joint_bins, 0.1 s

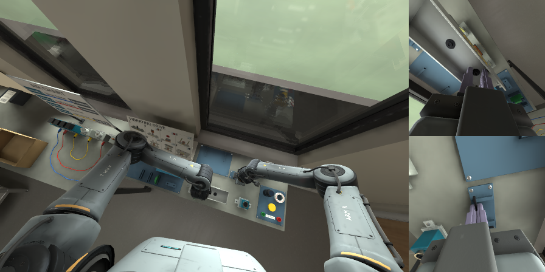R joints 57 30 -125 85 -36 -24 61, 311 -202 16, 0 0 -100, 99 -15 0, 5. L joints 56 12 -112 106 -71 -40 37, 207 24 147, -1 0 -100, -54 84 0, 21. Torso joints 665. Base. Head 8 69. Camera 215 8 966, 36 5 -93, 14 -99 0

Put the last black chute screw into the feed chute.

128 127 128 127 129 128 128 0 129 126 126 126 128 130 170 56 129 128 128 128 128 128
